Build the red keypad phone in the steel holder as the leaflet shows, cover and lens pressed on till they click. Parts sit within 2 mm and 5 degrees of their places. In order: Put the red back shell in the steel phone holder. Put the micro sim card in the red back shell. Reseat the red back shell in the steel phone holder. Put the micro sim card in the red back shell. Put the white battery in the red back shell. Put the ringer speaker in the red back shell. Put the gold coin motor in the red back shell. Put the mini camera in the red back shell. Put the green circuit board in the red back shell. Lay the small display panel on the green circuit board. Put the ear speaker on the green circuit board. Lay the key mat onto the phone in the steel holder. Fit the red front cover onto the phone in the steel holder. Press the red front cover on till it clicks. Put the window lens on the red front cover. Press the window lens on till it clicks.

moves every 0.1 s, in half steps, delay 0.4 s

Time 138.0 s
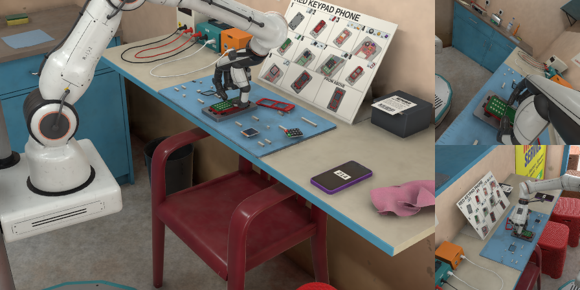C529 R507692644495600497442500582018t525540655i524594656m509564589r485561579l469559572e446588585

Rt500501500i500499500
Rt500499500i500501500
Rt500498500i500502500
hold
Rt500498500m500498507r500499502l500499502
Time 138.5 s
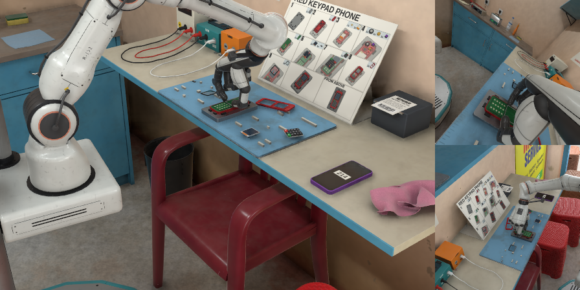C529 R507692644495600497442500582018t525540655i525594656m509564589r485561579l469559572e446588585

Ri499501500m500499508r500497509l501497507
R500490498m500500508r500498506l501498505
R500480498m500500508r500499504l501498507
R498466500m500499507r501498505l501499506
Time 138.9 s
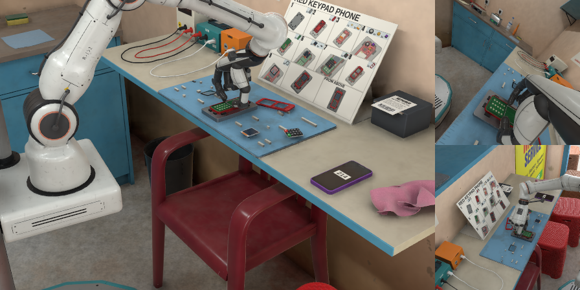C529 R507692644495600497442500582020t524538655i525596656m509564591r485560580l469559572e446588585

R498458500m500499506l501499506
R498470498r500499504l501500503
R499492496500500502500t499500500r500500503
R500500498
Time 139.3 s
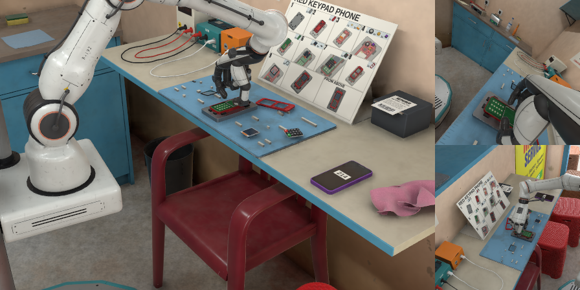C529 R507688644495600497442500582021t524537655i524596656m509562602r486557588l469556581e445587585

Rr500501502
R499496496502500498500t500501500i500499500
R501494484506500489500
R504490467511500482500
